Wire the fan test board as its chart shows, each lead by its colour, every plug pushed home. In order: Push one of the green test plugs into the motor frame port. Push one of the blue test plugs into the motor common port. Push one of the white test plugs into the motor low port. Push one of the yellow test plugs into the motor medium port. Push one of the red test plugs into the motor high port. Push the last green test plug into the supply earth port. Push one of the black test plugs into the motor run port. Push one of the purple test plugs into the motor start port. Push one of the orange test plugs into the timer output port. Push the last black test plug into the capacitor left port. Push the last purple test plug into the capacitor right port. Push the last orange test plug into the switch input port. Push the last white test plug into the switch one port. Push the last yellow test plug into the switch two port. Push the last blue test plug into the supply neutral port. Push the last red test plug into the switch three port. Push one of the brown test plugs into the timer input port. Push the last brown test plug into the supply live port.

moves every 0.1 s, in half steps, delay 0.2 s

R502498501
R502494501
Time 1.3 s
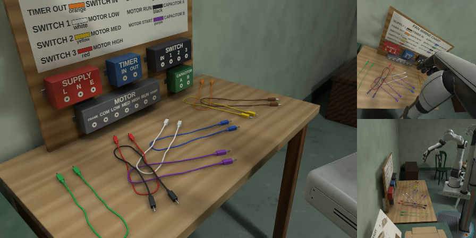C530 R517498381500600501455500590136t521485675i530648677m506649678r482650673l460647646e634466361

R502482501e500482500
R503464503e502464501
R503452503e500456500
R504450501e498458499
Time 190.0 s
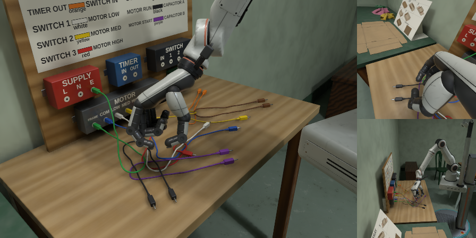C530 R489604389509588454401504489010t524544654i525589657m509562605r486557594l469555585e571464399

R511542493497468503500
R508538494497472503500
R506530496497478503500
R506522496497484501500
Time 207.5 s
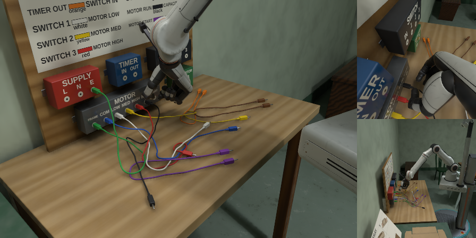C530 R475607474444582512564533570010t524544655i525589657m509562605r486557594l469555585e559475405

R517496512501492498500
R531492528503484499500
R543490540503478499500
R553492548503474499500
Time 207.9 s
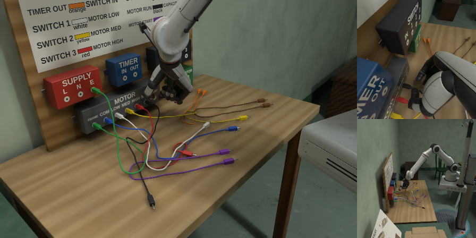C530 R478607477444583510560531574010t524544655i525589657m509562605r486557594l470555585e561474407

R563494558504468499500
R568496561505466498500
R568496561507466498500
R568498561506466500500
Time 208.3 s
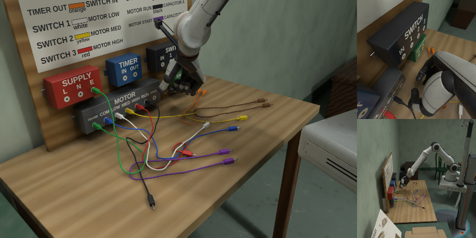C530 R488606487445583500544529585010t524544655i525589657m509562605r486557594l470555585e570470414

R565500556506468500500
R560498552508470501500
R546498537504478499500
R528498522502486501500
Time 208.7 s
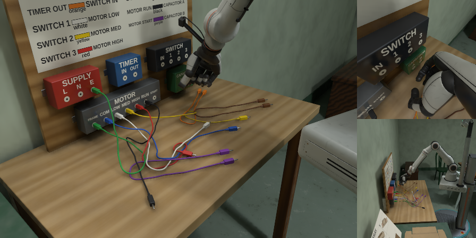C530 R502607499447584490521525595010t524544655i525589657m509562605r486557594l470555585e579470422

R518496517502490501500
R514496515504492501500
R516496516504494499500
R516498514504492501500
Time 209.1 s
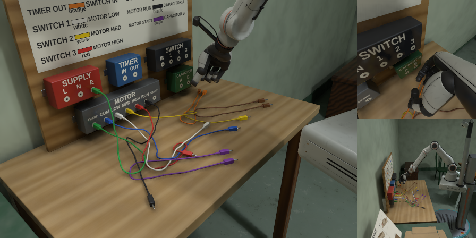C530 R508607504448584485510523597010t524544655i525589657m509562605r486557594l470555585e583471425

R516498514504492501500
R518498515504492501500
R525498526506482502500
R536500542509472503500
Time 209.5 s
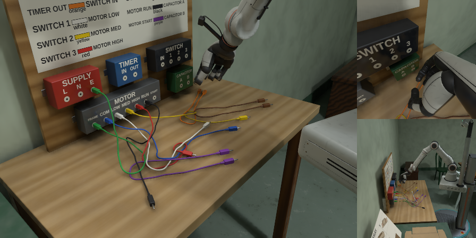C530 R512607507449585484503521598010t524544655i525589657m509562605r486557594l470555585e585471427

R540502550510466501500
R536502548510466501500
R533502545511468504500
R531504545511468504500
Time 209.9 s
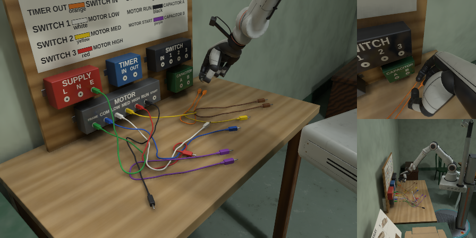C530 R519608517453585478479514597010t524544655i525589657m509562605r486557594l470555585e590476435

R527508543511468504500
R526514541509468503500
R524518536509470503500
R520520528509474503500
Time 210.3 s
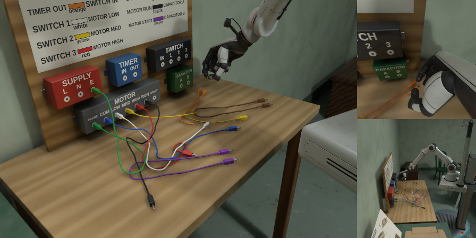C530 R524610525457586474458507591010t524544655i525589657m509562605r486557594l470555585e595485444

R516518520508480503500
R512516515506486502500
R507508509504492501500
hold
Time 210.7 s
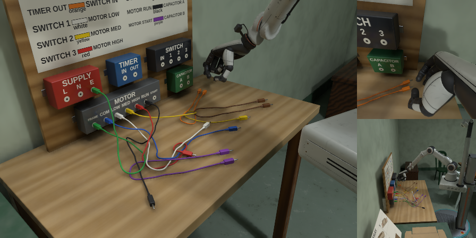C530 R528615530461587471442501581010t524544655i525589657m509562605r486557594l470555585e598493450

hold
R501498498
hold
hold
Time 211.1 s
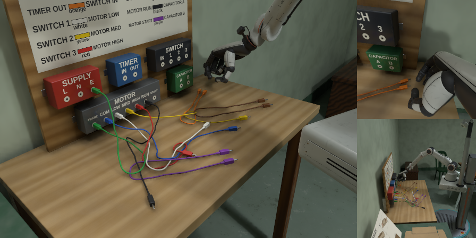C530 R529615531461587471440500580010t524544655i525589657m509562605r486557594l470555585e598494451

hold
R499498497
hold
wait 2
R486506491t500497500i500502500
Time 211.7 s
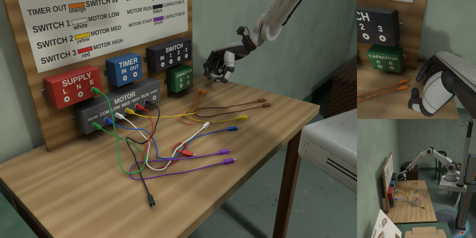C530 R529616531461588471440500580010t524544655i525589657m509562605r486557594l470555585e598494451

R474516485
R467526480
R470530481
R480530485
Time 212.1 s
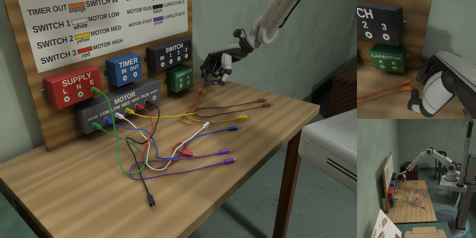C530 R524619529462588471440500580014t524542655i525591657m509562605r486557594l470555585e595496451

R489526490
R498516493
R503508492
R506506489i499501500
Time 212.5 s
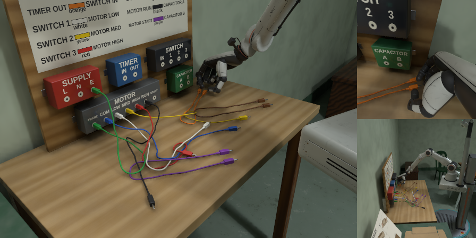C530 R521624527461587471440500580013t524542655i525591656m509562605r486557594l470555585e593498452

R507504486
R507504486i499502501
R508502488
R508502488
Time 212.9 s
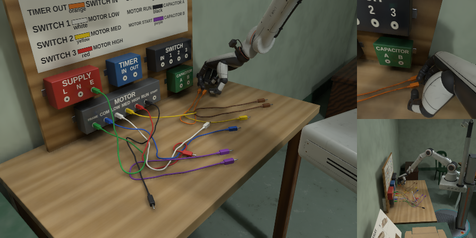C530 R522625525461588471440499580014t524541655i525591656m509562605r486557594l470555585e593497451

R508502488
R505506491
R504510495
R501512496
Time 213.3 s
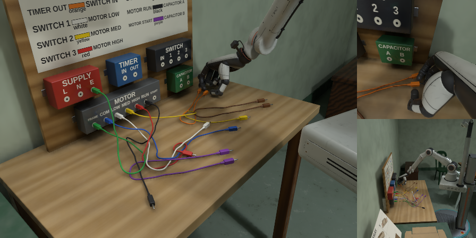C530 R523625523461587471440499580015t524541655i524593657m509562605r486557594l470555585e594496451

hold
R499504497i500499500
hold
hold
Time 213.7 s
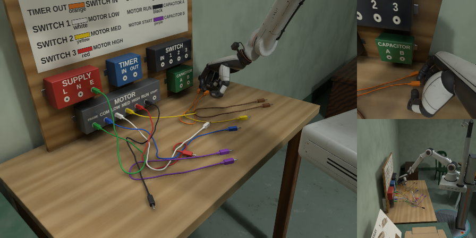C530 R523627523461587471440500580014t524541654i524592656m509562605r486557594l470555585e594497451

R503504499t500505500i501495500
R504506499
Ri500495500
Ri500495500
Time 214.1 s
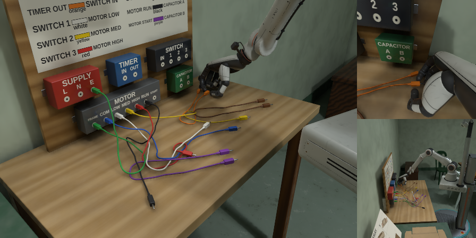C530 R524627523461587471440500580009t526545654i525588656m509562605r486557594l470555585e594498451

hold
R501502498t499502501i501496501
Rt499503501i501496501
Rt498504500i500495500
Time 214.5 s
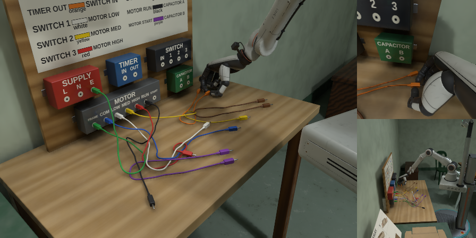C530 R524627523461587471440500580005t526546655i526583657m509562605r486557594l470555585e594498451

Rt499504500i500495500
Rt499500500i500498500
Rt500506497i501493496m500500498r500501498l500500498
R501502496t501514493i503486492m500500495r500500496l500500496
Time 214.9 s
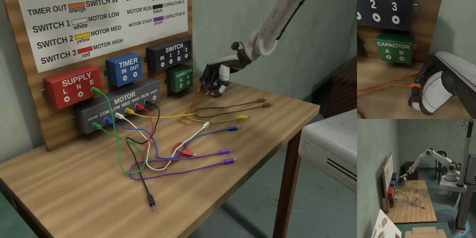C530 R524627523461587471440500580001t526548655i526580657m509562605r486557594l470555585e594497451

R501498496t502521490i504481488r500500496l501500496
R501492498t501519491m500500495r500500496l501501496
R500490500t500516493i502484492m500500496r500500496l501501496
Rt500512495i502488494m500500496r500501496
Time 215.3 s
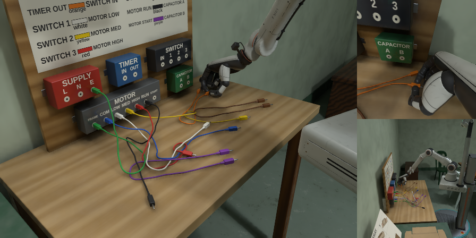C530 R524626523461587471440500580000t526550654i526578656m509562599r486557588l470556579e594497451

Rt500509497i502491496m500500496r500501496l500501497
Rm500500496r499501496l500501497
Rm500500496r499501496l500501497
R503496499t500509496m500500496r499501497l500501497
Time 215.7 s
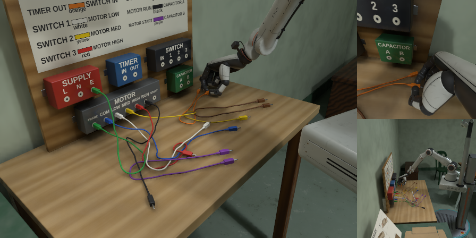C530 R524626523461587471440500580000t526550654i527578657m509562594r486558584l470557576e594497451

R503490499
R501482498m500502498r500502498l500501498
R501474498
R503470497500498500500
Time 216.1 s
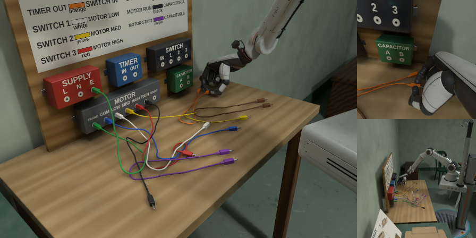C530 R524623523461587471440500580000t526550654i527578657m509563590r486559580l469559572e594496451

R512466489500490500500r499502499
R524460481500484500500
R533456471500478500500t500510495i501490494
R540458465499474502500t501512494i502488493
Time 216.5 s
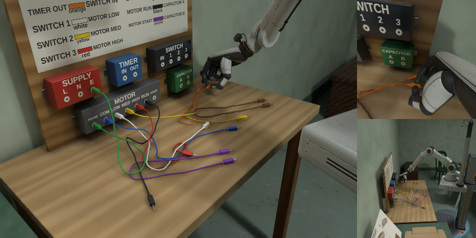C530 R526617521463588469435500576000t526550654i527578657m509564589r485561579l469559572e597491448

R548474459499470502500t501514493i503486492
R552494454497468501500t501516492i503484490
R551520456496470499500t501518491i503483489
R548538459496472499500t501520490i500481488
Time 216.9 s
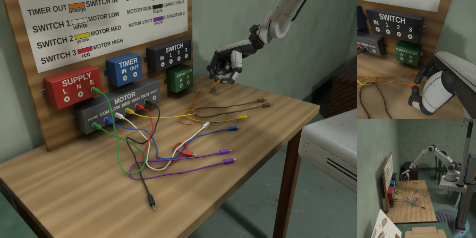C530 R538612511471588462419498559000t526550654i533577656m509564589r485561579l469559572e602487447

R537542466496478499500
R528540474496484499500t503521490i503480488
R515534486
R506532496498496499500t503518492i504483491m500500499
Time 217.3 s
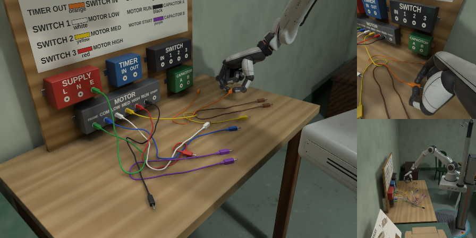C530 R545620506477588458412500548000t525551654i526578657m509564589r485561579l469559572e605491451

R501524498500498500500t502513494i502487493m500501498r500501499l500501500
R499516496t502510496i502490495
R501510498
R501506498m500500501
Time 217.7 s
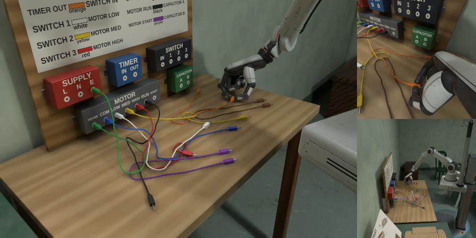C530 R546626505477587457412500547000t525550655i526578657m509565588r485562579l468560572e605496453

hold
Rt501511495i502489494m500499501l501499501
Rt501510496i502490495
Rr500499500
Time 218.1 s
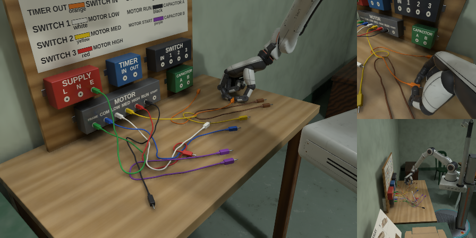C530 R546626505477587457412500547000t525550655i526578657m509564589r485562579l468560572e605496453

hold
hold
Rt501508497i501493496
Rt500503499i500497499
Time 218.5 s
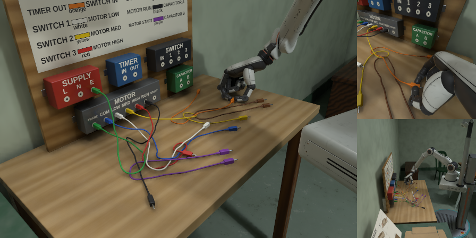C530 R546626505477587457412500547000t525550655i526578657m509564589r486561579l468559572e605496453

Rt500499500i500501500
R501500498t500498500i500501500
Rt500498500i500502500
Rt500498500i500502500
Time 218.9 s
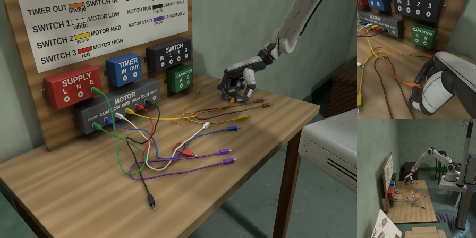C530 R546626505477587457412500547002t525548655i526579657m509564589r486561579l468559572e605496453

Rt500494500i499508500m500499503r500499502l500499502
Rt499491501i498512499m500499508r500496504
Rt499491501i499511499m500497510r500497508l501498507
Ri499507500m500499510r500499506l501499504
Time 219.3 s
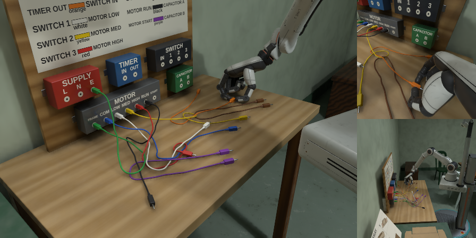C530 R546627505477587457412500547010t526544654i525587656m509563593r486559581l468558574e605496453

Rt498496500i500500501m500500508r500500504l502497505
Ri500497501r500500503l501498504
Rt499504500m499500503r500500507l501499506
Rt501511498i501495497m500500499r500500504l501501503
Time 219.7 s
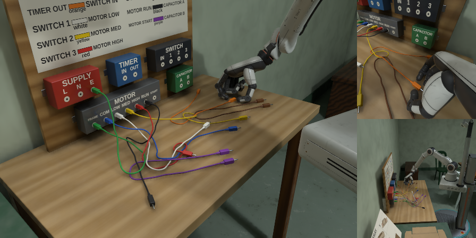C530 R546626505477587457412500547017t524538654i525591657m509562604r486557588l470555580e604496453

R501500498t502517495i502490494m500500496r500501498l501501498
R501492498t502518494i503486493m500500495r500500496
R500482500t501511496i502491496m500500495r500500496l501501496
R502474505t500505499i500496500m500500496r500500496l501501496
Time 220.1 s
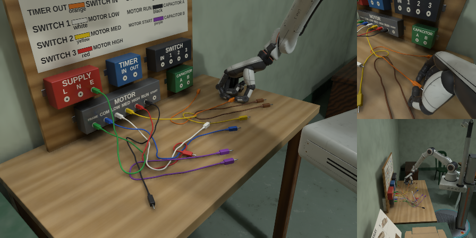C530 R546626505477587457412500547000t526553651i526583652m509561601r486558590l470556581e605496453

R506470506t499501500i499499501m500500496r500501496
R505478504t499496502i499503502m500500496r500501496l500501497
R502490501t500494502i499504502m500500496r500501496l500501497
Rt500499501i500500501m500501497
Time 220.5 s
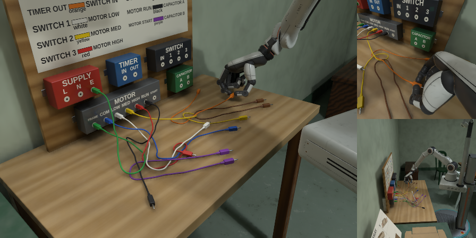C530 R546621506477587457412500547000t525552653i526585655m509562594r486558584l470558576e605493452

Rt500495502i500502502m500500509r500499507l500498506
Rt500495501i500503501m500500509
Rm500500509
Rr500500503l500500502
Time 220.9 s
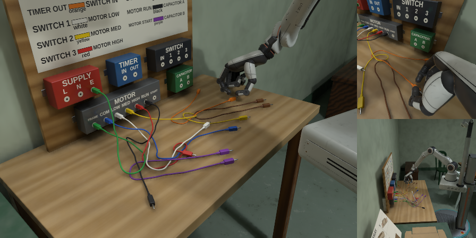C530 R546621506477587457412500547006t525547655i525587657m509561600r486557589l470556580e605493452

R499496502t500499500m500500503r500500503l500500503
R492480512500504500500
R481464523500508500500r499500502l501500502
R468452538500514500500
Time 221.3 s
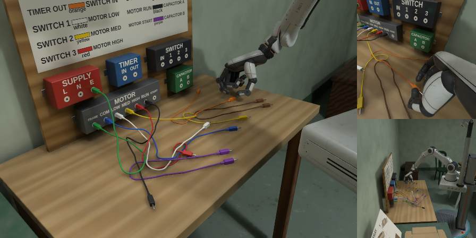C530 R545619508477587457413500549010t525544654i525589657m509561605r486557593l469556584e605493451

R456452548500518500500
R444464565502522501500
R437482571502524501500
R439502568502522501500
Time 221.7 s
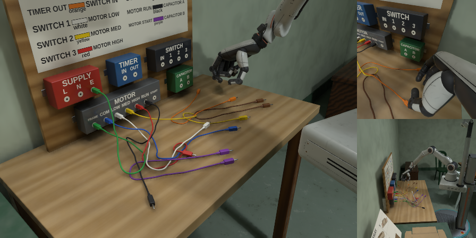C530 R536611519472587460419501559010t525544654i525589657m509561605r486557594l470556585e602492450

R446512560502522501500
R462522544504518501500
R473526529504512501500
R487518513
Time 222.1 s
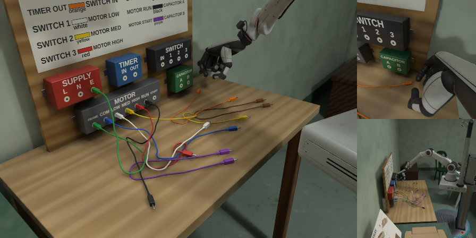C530 R524613532467587464428501569010t525544654i525589657m509561605r486557594l470556585e596500453

hold
R503498499
R503500499502502501500
hold
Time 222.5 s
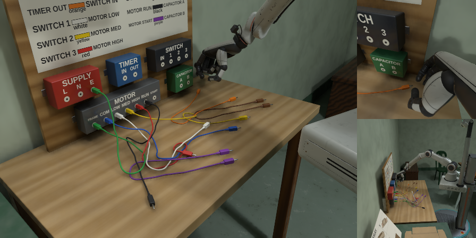C530 R522615534466587466430501571010t525544654i525589657m509561605r486557594l470556585e595503454

hold
hold
hold
R487506487500502500500t500497500i499503500
R474514476500504500500
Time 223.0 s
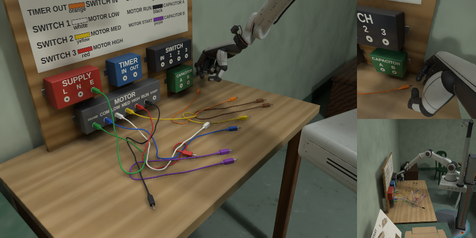C530 R522616534465587466430500572010t525544654i525589657m509561605r486557594l470556585e595502454

R467524474
R469528479
R470532483
R476532490
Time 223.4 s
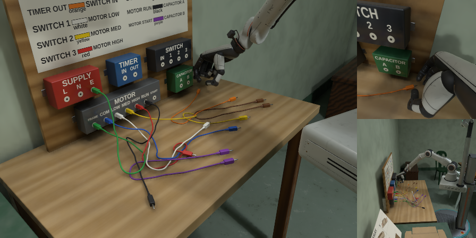C530 R517620530463587468433499574012t524542654i525589656m509561605r486557594l470556585e592502453

R483528494i499506500
R487522495i499507501
R489520496i499509502
R489520496i498511503
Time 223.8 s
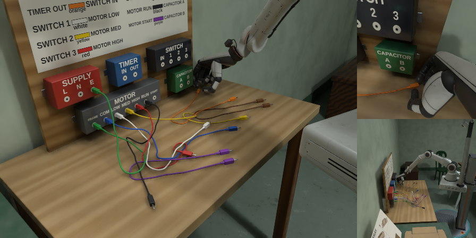C530 R515625529461587471433495574011t524541654i525586654m509561605r486557594l470556585e591504454

Ri498513504
R487518495i498514505
Ri497515506
Ri497516506
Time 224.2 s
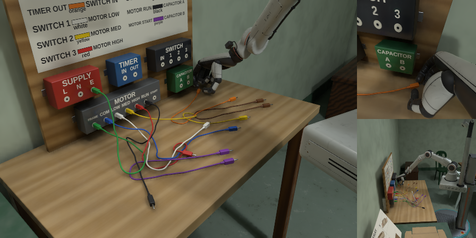C530 R515625529461588472434494575011t524542654i526586653m509561605r486557594l470556585e591504454

Rt500505500i498507505
R483518494t500507500i499501504
R481518489i500500504
R481520487t500504500i500499503
R484518486t500503500i500500503
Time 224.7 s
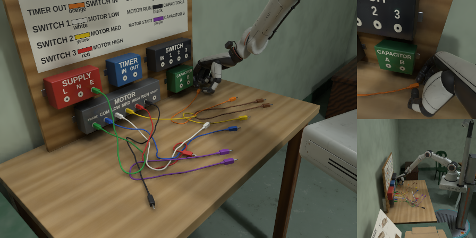C530 R515625529460588472434494575004t525547654i526583653m509561605r486557594l470556585e591504453

Rt500498500i500500504
Ri499500504
R493516489i499501504
Ri499501505
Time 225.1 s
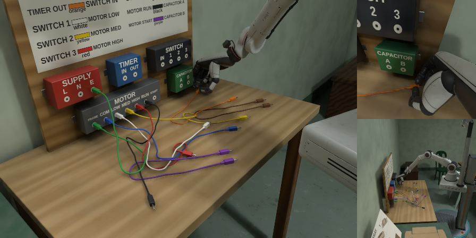C530 R513625529462587470433497574000t524547654i527575652m509561605r486557594l470556585e590505454

Ri499501505
Ri499501505
Rt501511497i500500501m500500499r500500498l500500499
R501512490t502519493i501494497m500500496r500500496l500500496
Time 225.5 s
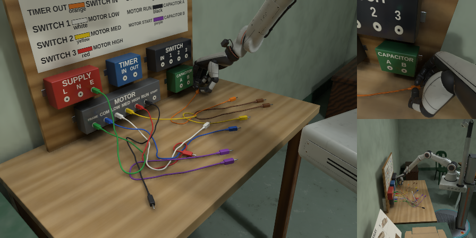C530 R513625528463587468432498573000t524545655i527571653m509561605r486557594l470556585e590506454

R504506489t503525489i502489493m500500495r500500496l501500496
R507504486i502490495m500500495r500500496l501501496
R513504481t502519491i502488495m500500495r500500496l501501496
R515508480i502487494m500500496r500501496
